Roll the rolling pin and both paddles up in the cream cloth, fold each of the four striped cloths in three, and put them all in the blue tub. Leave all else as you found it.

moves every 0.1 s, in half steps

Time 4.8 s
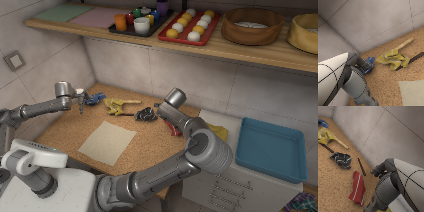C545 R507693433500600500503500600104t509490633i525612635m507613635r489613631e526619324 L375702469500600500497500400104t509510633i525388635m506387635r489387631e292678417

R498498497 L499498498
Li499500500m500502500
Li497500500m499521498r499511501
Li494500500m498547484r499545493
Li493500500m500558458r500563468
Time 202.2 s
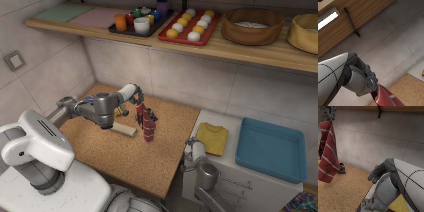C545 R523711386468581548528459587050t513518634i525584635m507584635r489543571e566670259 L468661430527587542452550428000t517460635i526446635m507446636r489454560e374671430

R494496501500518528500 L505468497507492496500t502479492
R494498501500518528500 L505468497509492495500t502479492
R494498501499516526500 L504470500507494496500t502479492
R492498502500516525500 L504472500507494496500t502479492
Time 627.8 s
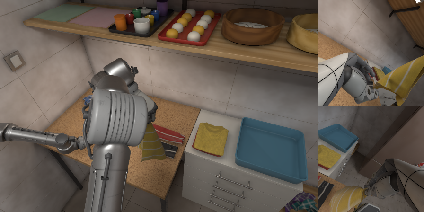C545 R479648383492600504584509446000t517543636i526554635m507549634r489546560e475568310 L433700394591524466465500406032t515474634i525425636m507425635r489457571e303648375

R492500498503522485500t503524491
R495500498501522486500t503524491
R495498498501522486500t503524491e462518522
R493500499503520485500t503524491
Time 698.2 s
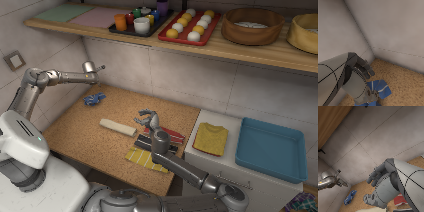C545 R464684421419529550552500585030t515528634i526573636m507573635r489543571e550682311 L376715538512599508558500419040t514477634i526421635m507421635r489457572e343634438

R499550498e497550499 L498550497e508554502
R499540498e499542503 L500540496e507548501
R498538497e499540503 L498536497e507546501
R500538496e499540503 L498536497e508546502
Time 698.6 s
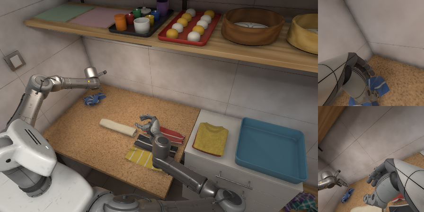C545 R464694421419529550552500585030t515528634i526573636m507573635r489543571e550692310 L376725538512599508558500419040t514477634i526421635m507421635r489457572e343643438

R499538498e499540503 L501538497e508548502
R499536498e499540503 L501536497e508546502
R499534498e500536504 L501534497e507544501
R501530497e503534505 L498528497e507540501
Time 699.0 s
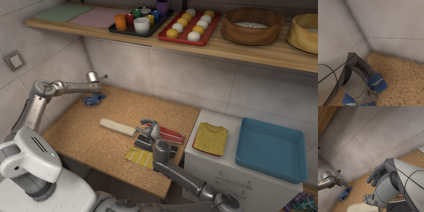C545 R464702421419529550552500585030t515528634i526573636m507573635r489543571e550700310 L376733538512599508558500419040t514477634i526421635m507421635r489457572e344652438

R501520497e504524507 L498518497e505532502
hold
L501496497
hold
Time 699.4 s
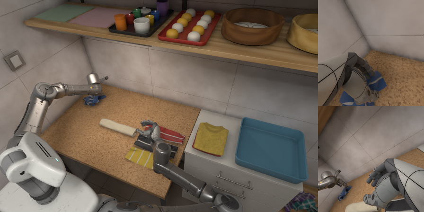C545 R464705421418529550552500585030t515528634i526573636m507573635r489543571e550703311 L376735538512599508558500419040t514477634i526421635m507421635r489457572e343655438

hold
hold
L501502502
L501506506
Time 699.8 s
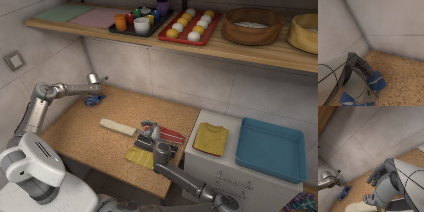C545 R464705421419529550552500585030t515528634i526573636m507573635r489543571e550703311 L376736538512599508558500419040t514477634i526421635m507421635r489457572e344655438

L500512512
L499518514502500499500
L499522514
L501522511
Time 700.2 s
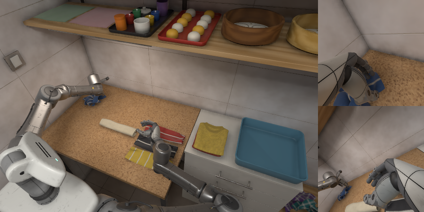C545 R464705421419529550552500585030t515528634i526573636m507573635r489543571e550703311 L376739542512599508558500419040t514477634i526421635m507421635r489457572e347660439

L501522506
L502522503
L501524502
L500526500
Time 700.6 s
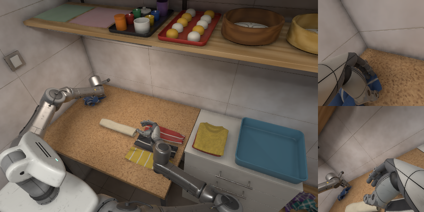C545 R464705421419529550552500585030t515528634i526573636m507573635r489543571e550703311 L377745543512599508558500419040t514477634i526421635m507421635r489457572e351665439

L499520498
L499512498
L500506496
hold
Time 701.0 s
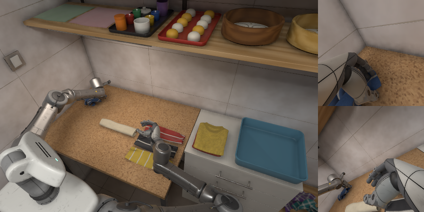C545 R464705421419529550552500585030t515528634i526573636m507573635r489543571e550703311 L377748544512599509558500419040t514477634i526421635m507422635r489457572e352668439

hold
L501500497
L501502497
L501506497
